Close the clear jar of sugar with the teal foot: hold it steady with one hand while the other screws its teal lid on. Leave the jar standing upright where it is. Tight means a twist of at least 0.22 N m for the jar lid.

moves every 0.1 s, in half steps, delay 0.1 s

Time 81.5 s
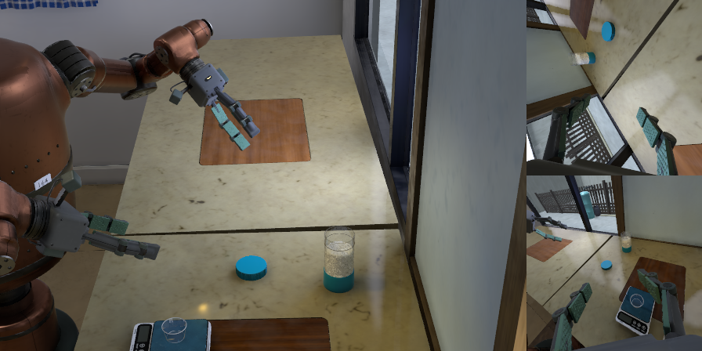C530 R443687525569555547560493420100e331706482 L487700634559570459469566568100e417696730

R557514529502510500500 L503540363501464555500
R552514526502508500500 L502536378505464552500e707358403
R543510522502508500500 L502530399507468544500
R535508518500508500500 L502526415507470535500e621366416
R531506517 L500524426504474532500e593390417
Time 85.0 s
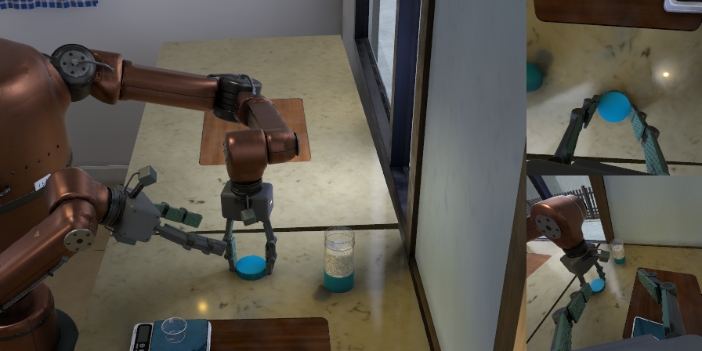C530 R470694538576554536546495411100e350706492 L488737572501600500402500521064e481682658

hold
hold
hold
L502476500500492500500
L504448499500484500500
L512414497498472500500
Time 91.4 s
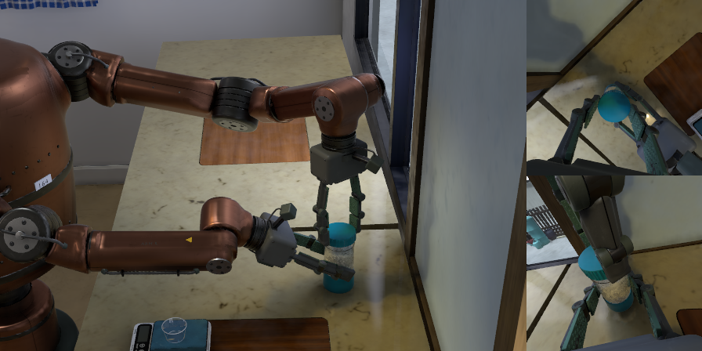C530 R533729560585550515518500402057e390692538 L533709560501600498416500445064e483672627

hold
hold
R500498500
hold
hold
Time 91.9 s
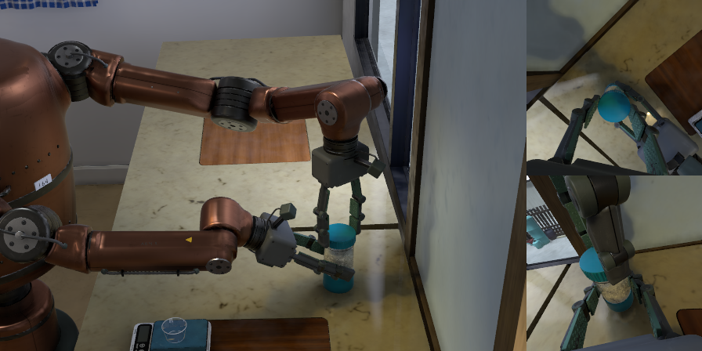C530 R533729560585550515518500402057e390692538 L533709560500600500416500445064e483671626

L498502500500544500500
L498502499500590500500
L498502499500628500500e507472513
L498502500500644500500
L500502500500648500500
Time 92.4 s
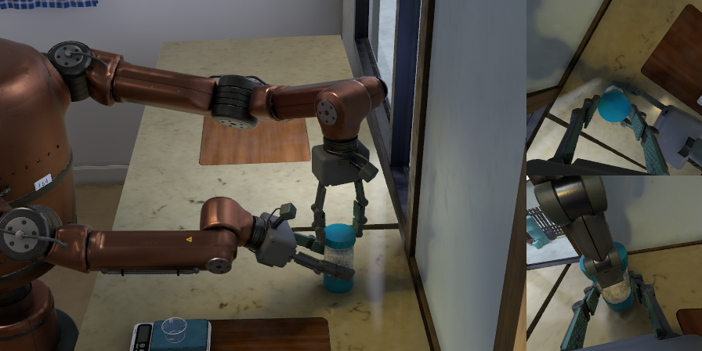C530 R533729560585550515518500402057e390692538 L533709560500600500401500487064e484668628

L500502500500648500500
L500502500502648500500
L500502500502650500500
L500502500500650500500
L500502500500650500500
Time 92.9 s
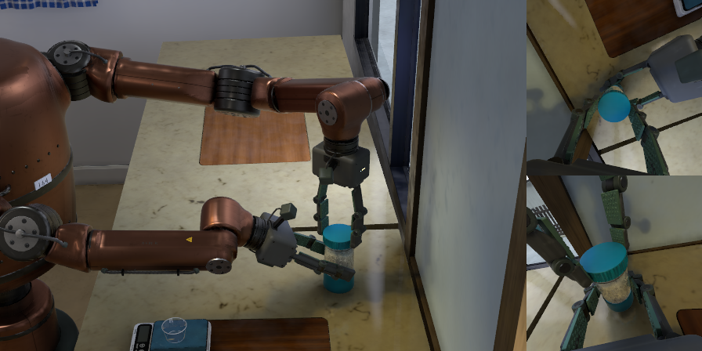C530 R533729560585550515518500402057e390691538 L533710560500600500436500577064e484665629

L500502500500650498500
L500502500500648498500
L500502498500650498500
L500502498500650500500
L500502498500650500500
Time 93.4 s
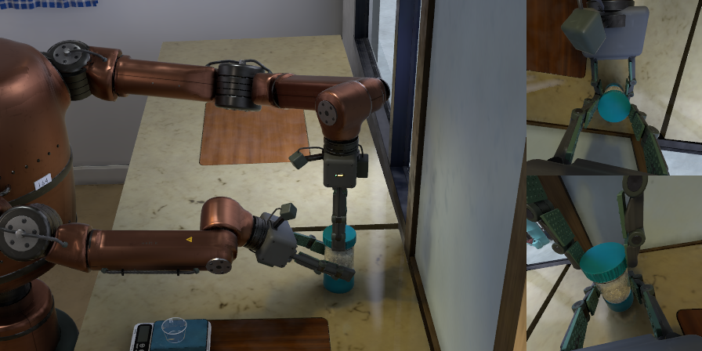C530 R533729560585550515518500402057e390691538 L533710560500600500532500595064e484662630

L500502498500650500500
L500502498498648500500
L500502498498650500500e500502502
L500502498498650500500
L498502499498650500500
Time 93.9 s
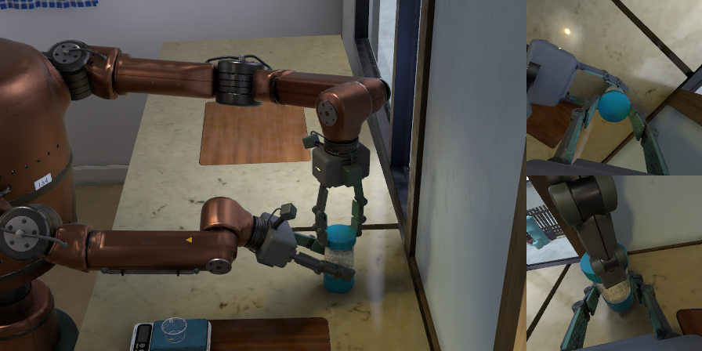C530 R533729560585550515518500402057e390691538 L533710560500600500599500513064e485661630

L498502499498650500500
L498502499498650500500
L498502499500650500500
L497502497500650500500
L497502497500650500500
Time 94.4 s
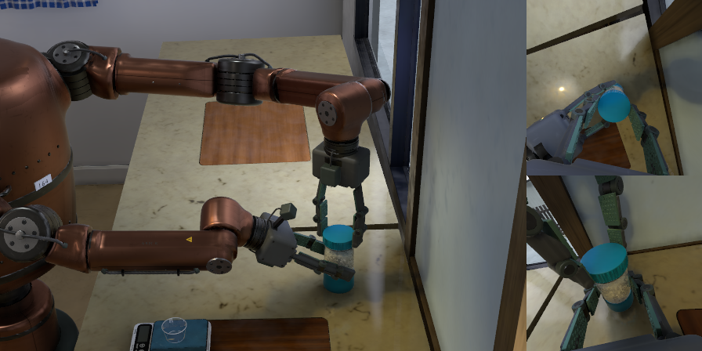C530 R533729560585550515518500402057e390692538 L533710560500600500571500430064e485660631

L498502499500650500500
L498502499500650500500
R500498500500498500500 L498502499500646502500
R498498500500494500500 L498502499500632502500
R498498500500488500500 L498502499500612500500e500504500
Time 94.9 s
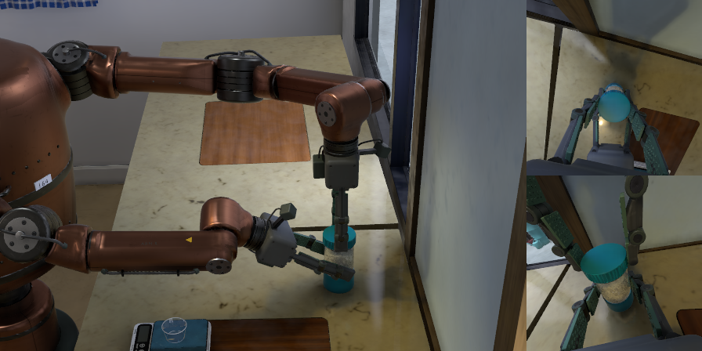C530 R533729560585550516518500402057e390692538 L533710560500600500479500402064e485658631

R500498500500484500500 L498502499500586500500
R500498500500482500500 L498502499500564500500
L498502500500540500500
hold
hold
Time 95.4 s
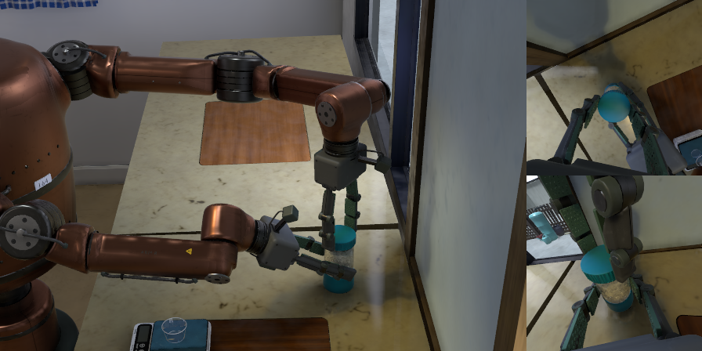C530 R533729560583550523527500404057e391690540 L533710560500600500434500425064e485658631

hold
hold
R500500500500500500500 L500500500500500500500
hold
hold
hold
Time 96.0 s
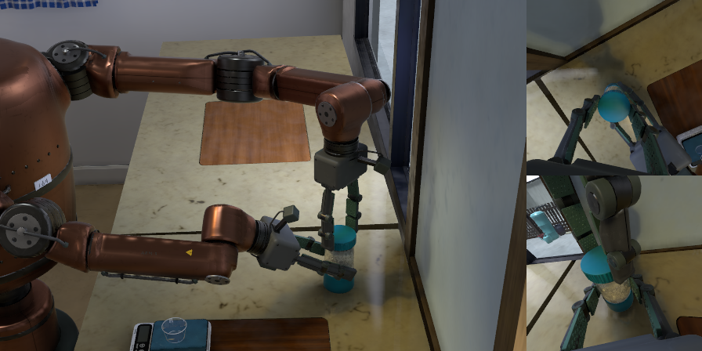C530 R533729560583550523527500404057e391690540 L533710560500600500433500426064e485658631

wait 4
R500500500500500500511 L500500500500500500510
hold
hold
hold
R498498499500500500521 L498496500500500500516
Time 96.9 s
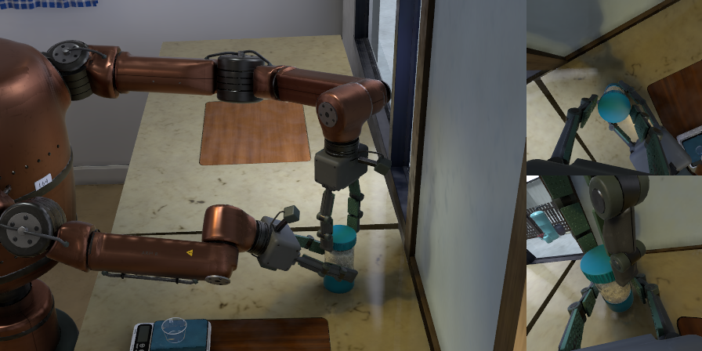C530 R533730560583550523527500404069e391689540 L533711560500600500433500426074e485658631

R484488496502498500500 L496480501500494498500
R462474489502496500500 L494456501497486495500
R437456481 L486426503487472483500
R418442477 L476404510476462469500
R407432476 L464396519467456457500
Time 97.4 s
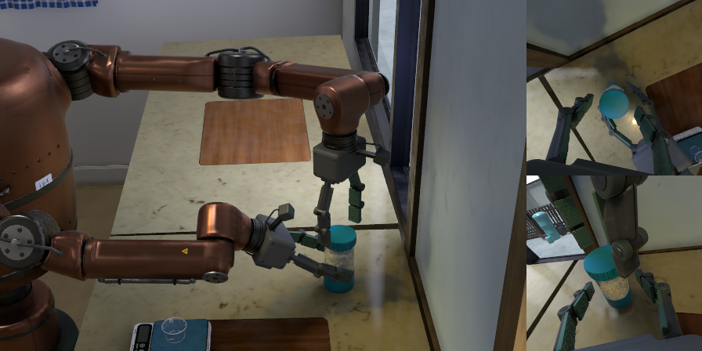C530 R526724557583550524528500404090e385697530 L532702560508600495442501419090e486656638

R410428479 L452400531459456452500
R419426481e451528434 L443414535458460455500
R436434483 L442434531462466464500
R453444487 L451454527468476473500
R473464492 L467474516
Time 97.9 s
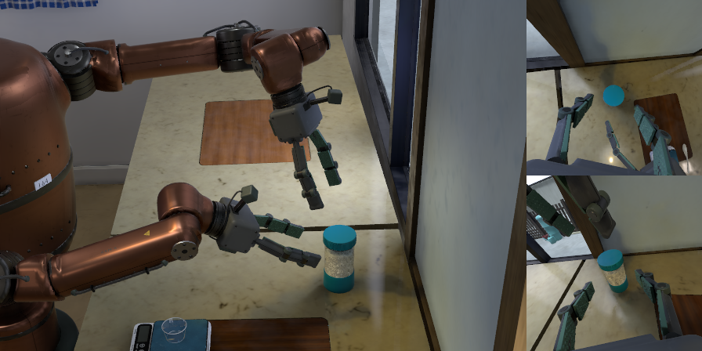C530 R512712554583550525528500404090e375703517 L523686566538590478463493407090e483651664

L484488508490494494500
hold
R498498499
hold
hold
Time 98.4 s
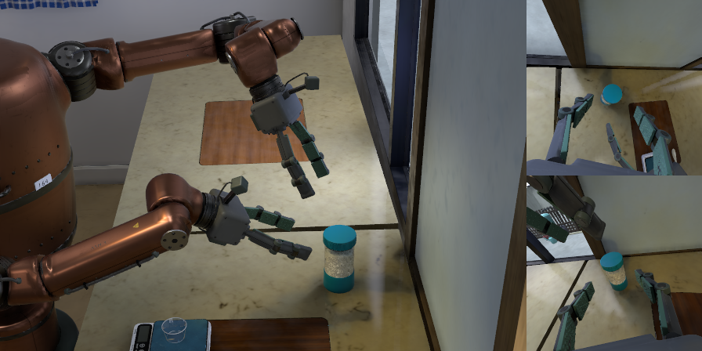C530 R510708553583550525529500404090e375703515 L520684567543587474467489406090e482650667

hold
hold
hold
hold
R500498500
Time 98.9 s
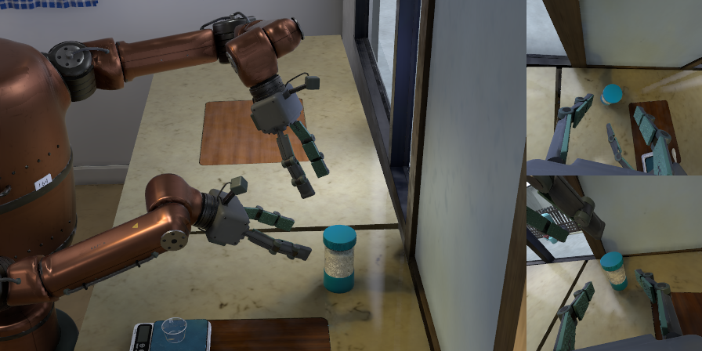C530 R510709553583550525529500404090e375703515 L520684567543587474467489406090e482650667

hold
hold
hold
hold
hold
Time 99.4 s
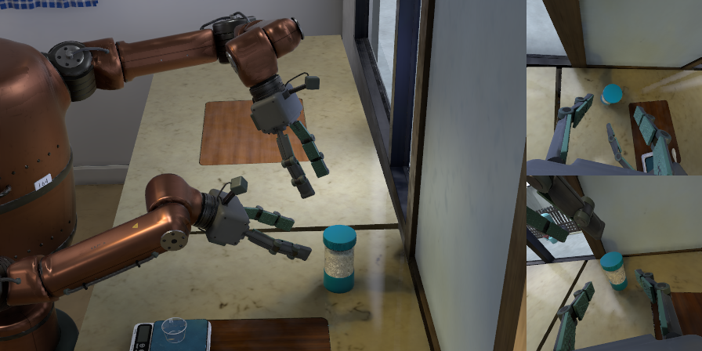C530 R510708553583550525529500404090e375703515 L520684567543587474467489406090e482650667

done
